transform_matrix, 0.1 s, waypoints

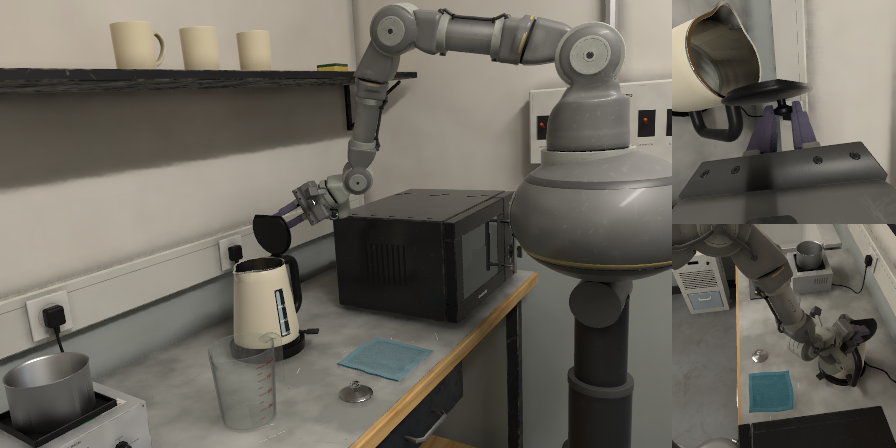R 697 136 294, 81 37 -45, 45 10 89, 23. Camera -201 1147 557, 57 -79 -20, -82 -57 -8
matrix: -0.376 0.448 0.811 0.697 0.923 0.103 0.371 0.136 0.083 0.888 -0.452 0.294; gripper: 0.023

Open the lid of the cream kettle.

matrix: -0.375 0.452 0.810 0.698 0.924 0.112 0.365 0.136 0.075 0.885 -0.460 0.293; gripper: 0.044
